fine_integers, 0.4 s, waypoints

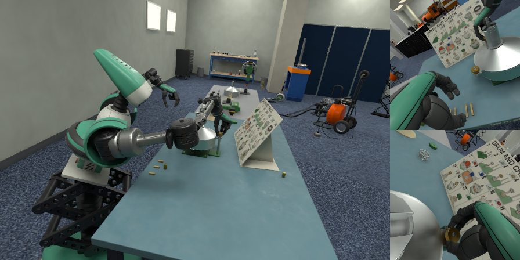R 650 28 129, 1 1 -100, 87 49 1, 21, tips 14 27 124, 25 63 125, 7 63 126, -10 43 56, -22 41 51. L 414 300 202, 12 -13 -98, -97 20 -14, 36, tips 15 -21 124, 23 -72 125, 6 -72 125, -10 -40 66, -21 -39 60. Base. Camera 218 -1064 598, 24 90 -37, 97 -22 8
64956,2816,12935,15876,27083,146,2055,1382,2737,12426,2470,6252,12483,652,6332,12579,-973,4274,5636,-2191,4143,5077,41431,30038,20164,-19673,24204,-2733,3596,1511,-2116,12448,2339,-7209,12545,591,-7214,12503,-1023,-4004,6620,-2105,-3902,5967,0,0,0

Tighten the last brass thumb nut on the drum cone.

64914,3008,13094,19016,24974,165,583,1957,5645,11322,2197,4960,12015,578,4838,11890,-984,4251,5650,-2128,4066,5119,41413,30070,20138,-19673,24204,-2742,3590,1495,-2116,12450,2341,-7203,12547,598,-7276,12511,-1027,-4002,6631,-2126,-3908,5897,-20,-1,2
